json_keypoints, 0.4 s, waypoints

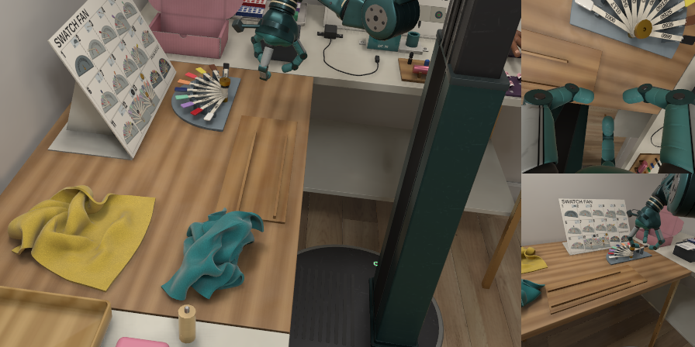R 291 -111 126, 6 -11 -99, -25 -96 10, 46, tips 0 -31 137, 27 16 136, -27 16 136. Base. Camera 196 1151 766, 6 -80 -60, -99 -13 7
{"arm": {"points": [283.8, -97.7, 245.0, 299.1, -79.5, 122.8, 282.7, -143.2, 129.2], "thumb": [0.0, -31.1, 136.6], "index": [27.5, 15.9, 136.1], "middle": [-27.1, 15.6, 136.3]}, "base": [0.0, 0.0, 0.000]}

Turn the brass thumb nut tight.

{"done": true}
